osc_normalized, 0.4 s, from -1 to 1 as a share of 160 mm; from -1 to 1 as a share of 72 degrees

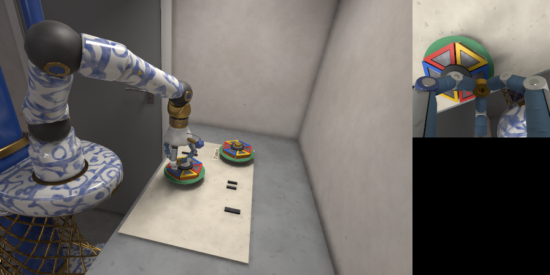R 418 118 93, -1 -1 -100, -83 -56 1, 20, tips 0 -18 131, 16 8 131, -16 9 131. Base. Camera 624 -524 561, -15 87 -47, 97 21 8

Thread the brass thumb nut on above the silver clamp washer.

[0.078, 0.250, -0.041, 0.003, -0.002, 0.261, 0.92, 0.000, 0.000, 0.000, 0.000, 0.000, 0.000, 0.000, 0.000, 0.000, 0.000, 0.000, 0.000]
